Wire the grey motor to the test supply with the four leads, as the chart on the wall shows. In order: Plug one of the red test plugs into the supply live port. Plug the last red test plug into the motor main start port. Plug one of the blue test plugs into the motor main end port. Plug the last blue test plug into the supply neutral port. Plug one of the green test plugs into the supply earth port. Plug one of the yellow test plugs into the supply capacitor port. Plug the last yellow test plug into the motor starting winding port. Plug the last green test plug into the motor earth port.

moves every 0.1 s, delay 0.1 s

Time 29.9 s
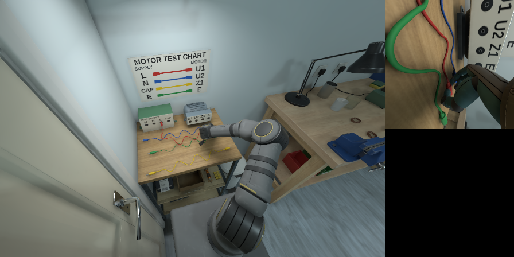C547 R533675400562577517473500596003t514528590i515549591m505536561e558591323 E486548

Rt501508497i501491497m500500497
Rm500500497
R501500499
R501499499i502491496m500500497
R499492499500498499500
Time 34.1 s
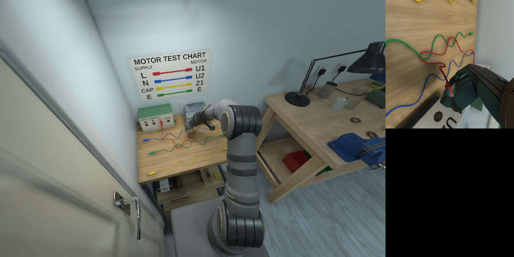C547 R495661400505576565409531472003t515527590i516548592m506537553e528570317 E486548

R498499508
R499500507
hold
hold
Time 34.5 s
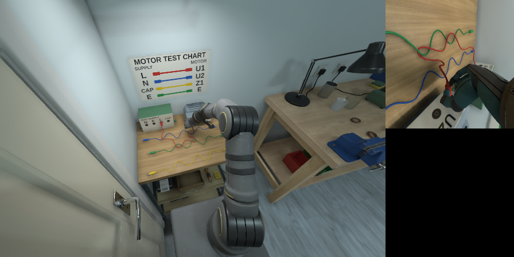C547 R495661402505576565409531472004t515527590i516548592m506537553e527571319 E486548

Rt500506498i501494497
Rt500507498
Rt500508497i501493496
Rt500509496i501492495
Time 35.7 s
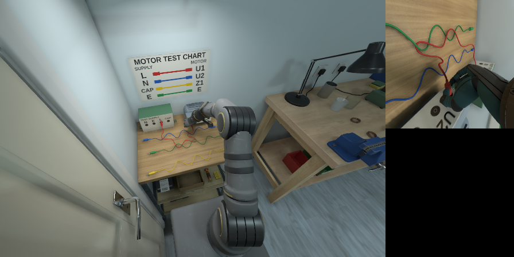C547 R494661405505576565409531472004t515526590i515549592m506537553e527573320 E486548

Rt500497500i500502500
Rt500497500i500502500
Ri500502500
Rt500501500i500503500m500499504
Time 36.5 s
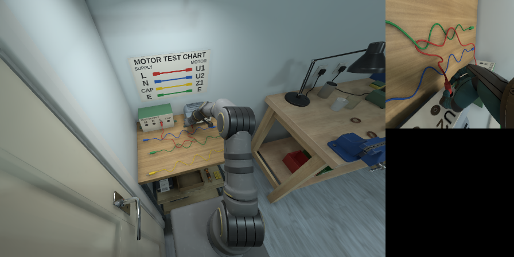C547 R494661405505576565409531472008t515525590i515554592m506537559e527573320 E486548

hold
Rm500500502
R501499499
R502499493
R504499487
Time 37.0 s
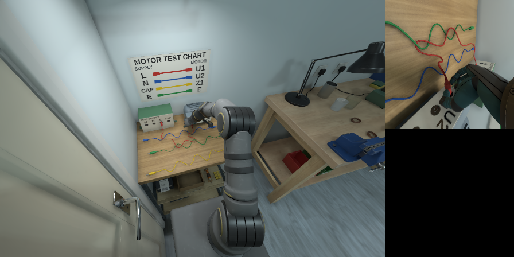C547 R494661405505576565409531472008t515525590i515554592m506537562e527572320 E486548

R506499484
R509499485
R510498491
R509498496
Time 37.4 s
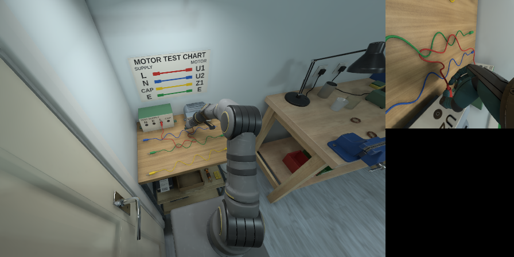C547 R496661400505576565409531472008t515525590i515554592m506537562e529569317 E486548

R506498502
R503499504
R500500506i499500500
R499500507
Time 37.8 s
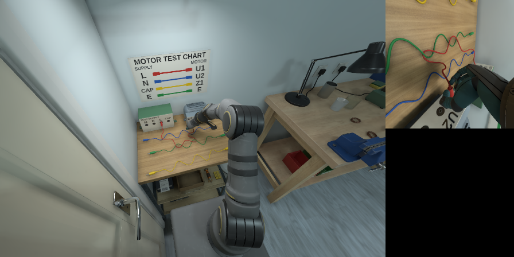C547 R498660401505576565409531472008t515525590i515554592m506537562e529570317 E486548

R498499509
R498499510
R498499512
R499500512t500502500i500499502
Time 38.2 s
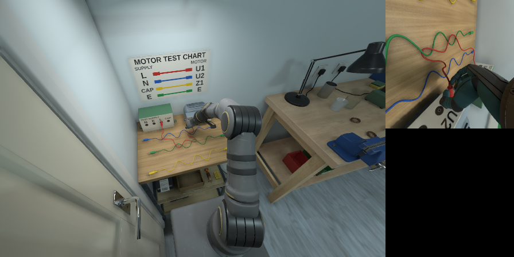C547 R497660402505576565409530471007t515525590i515552589m506537562e529571319 E486548

R499500512t500504500i500498502
Ri500498502
R498500507t499503500i499498502
R498501506t499503500i499498502
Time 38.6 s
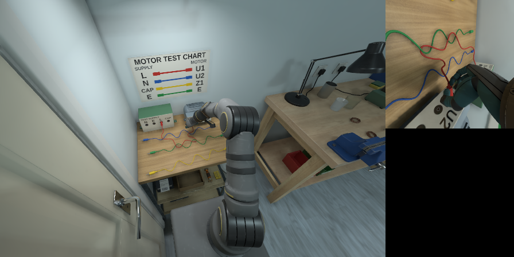C547 R496660404505576565409530471002t515529591i516549589m506537563e528572320 E486548

R496502505
R496502504t500503500i499498503
Rt500504500
Rt501499499i500499503
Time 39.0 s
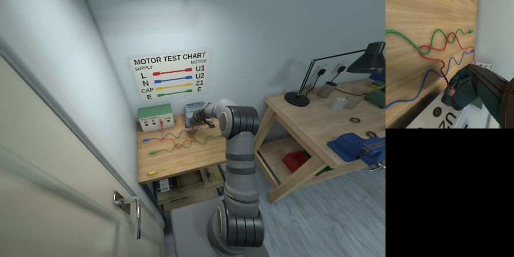C547 R495661403505576565409531471000t514529592i516546589m506537562e528571319 E486548

R498501505i500498502
Rt500500499i500498502
Ri500498502
hold
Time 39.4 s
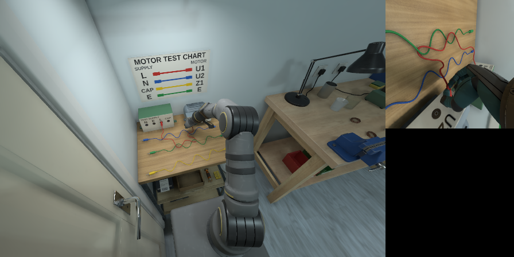C547 R494661403505576565409530471000t515526592i517542590m506537562e528571319 E486548

R501501505i500498502
R502501503i500498501
R503501501
R503501500t500503498i499501501
R502500499i499503502
R502500499t500499499i499508501
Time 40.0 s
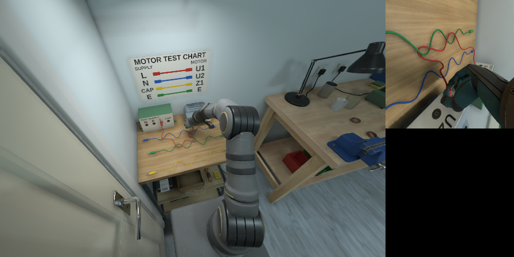C547 R495661402505576565409531472000t514527591i516542590m506537563e528571318 E486548

Rt500495501i498512501
Rt500494500i499513500
Ri499509500
R500500500
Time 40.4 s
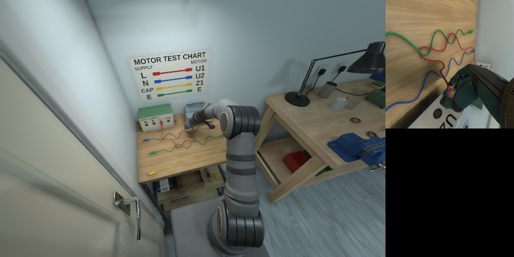C547 R495661402505576565409531472010t514523591i515554591m506537563e528571318 E486548

hold
hold
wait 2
R501499499
R501497496
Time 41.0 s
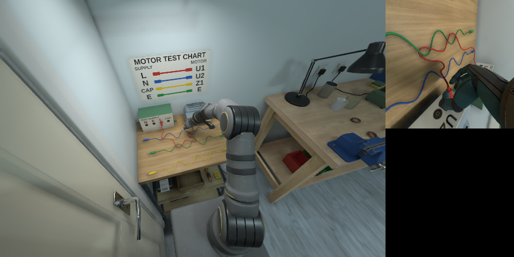C547 R495661402505576565409531472013t514522590i514557591m506537563e528571318 E486548

R501492491500502500500
R502487486501504501500
R504481481501509502500
R506477478502514502500
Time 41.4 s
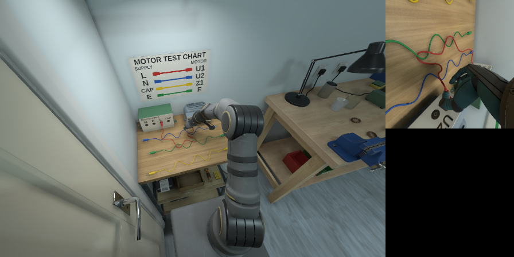C547 R496658398507575565408530476013t514522590i514557591m506537563e529566314 E486548

R509477480503520503500e498474468
R512481483504526504500
R516488489504529505500
R518494494504530505500
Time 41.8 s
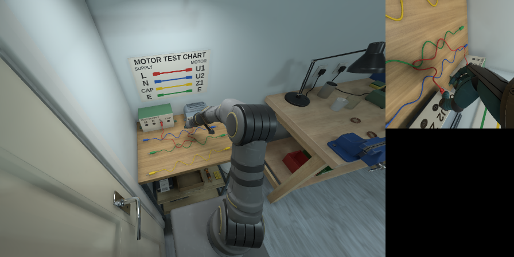C547 R500651392521573565404526502013t514522591i514557591m506537563e529559304 E486548

R518499497503528505500e534501495
R517500498503526504500e546508501
R515499499503523504500e546511503
R514496501504522504500e534510503
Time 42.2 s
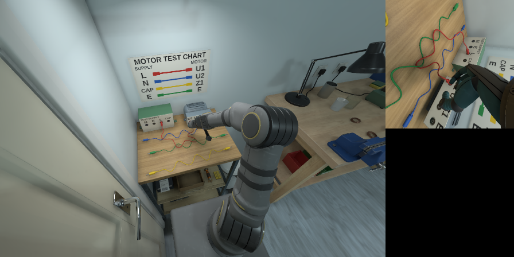C547 R506651391537573558408521533013t514522591i514557591m506537563e541560303 E486548

R514500503505526505500e523511507
R517505506505531505500e516514513
R519512510506535506500
R520517513506537506500
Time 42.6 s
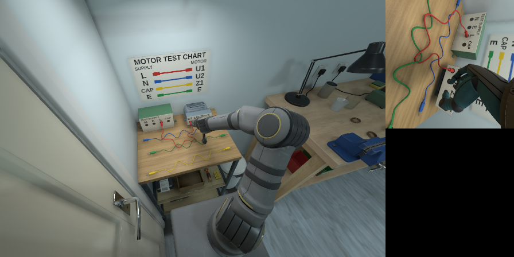C547 R511652392550572547422514562013t514522591i514557591m506537563e548564307 E486548

R520522515506537506500
R519524516506537506500e496530532
R518524515505534505500e495530530
R516522513504530505500e494528525
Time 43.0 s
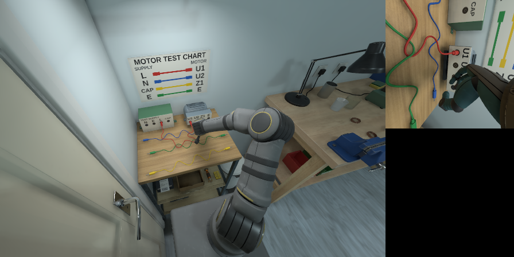C547 R518660396561574528454504589013t514522590i514557591m506537563e547574317 E486548

R513517510503522503500e494521518
R508511507503515502500
R505505504502508501500
hold
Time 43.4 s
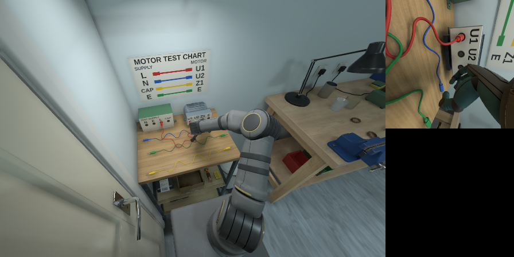C547 R522664399563575517474500597013t514522590i514557591m506537563e545579322 E486548

hold
hold
R506502502t499497500i499503500
R513505504t499491500i499508500
R523511509t498488502i498513502
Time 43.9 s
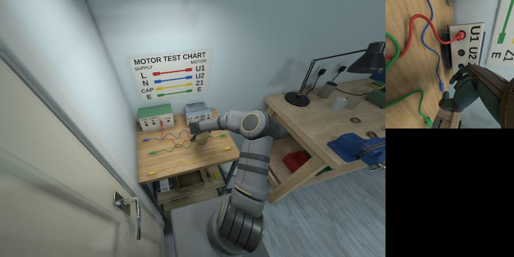C547 R523665399563575517475500597015t514521590i514559591m506537563e546580322 E486548

R528516512499501500500t499487506i499514506
R524520515t499490505
R515521516t500503499i500499497e505521510
R506519512t501509495i501489495
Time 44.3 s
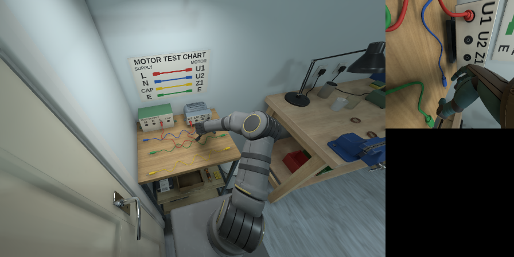C547 R531670403564576516476500597036t513507596i513574597m506537563e548584324 E486548

R502514508i501489495
R500507505t501507498i501492499
Rt501509499i500501499
Rt501508500i500503500
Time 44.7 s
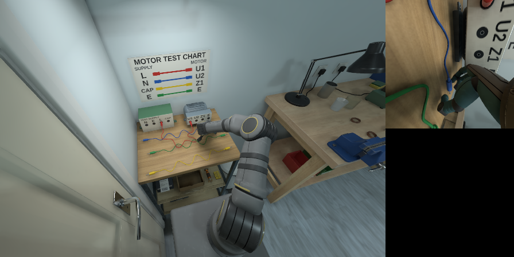C547 R531674406564576516475500597019t514517591i514561592m506537563e548588325 E486548

hold
Rt499496500i500497500
Rt499496499i501492499m500500498
Rt500500498i502489497m500500497
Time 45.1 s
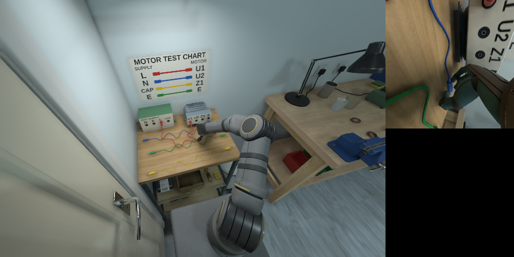C547 R531674406564576516475500597015t514522591i514562591m506537563e548588326 E486548

Rt501506497i502489496
Rt501500500i500500501m500500501
Rt501502502i500498503
R501502500t500501502
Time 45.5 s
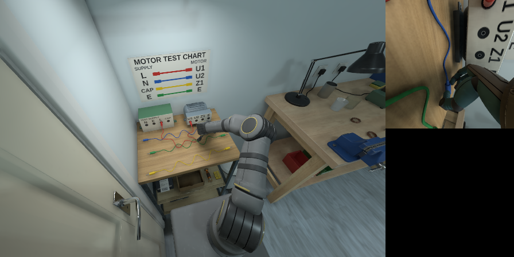C547 R531674406564576516476500597009t514523589i515553590m506537561e548588326 E486548

R500503500t500503501i500496501
R500503500t500504500i500495500
Rt500504500i500495500
Ri500495500
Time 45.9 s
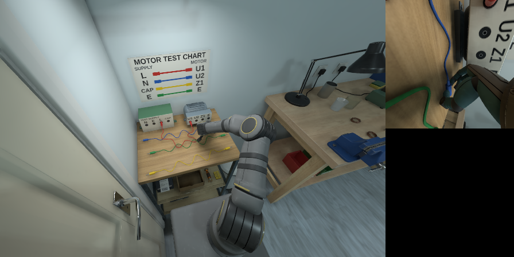C547 R531675406564576516476500597005t514526591i515550592m506537562e548588326 E486548

Rt500500499i500498499
R501502500500500500500t501504497i501495496m500500499
Rt501507496i502492495m500500497
Rt501508496
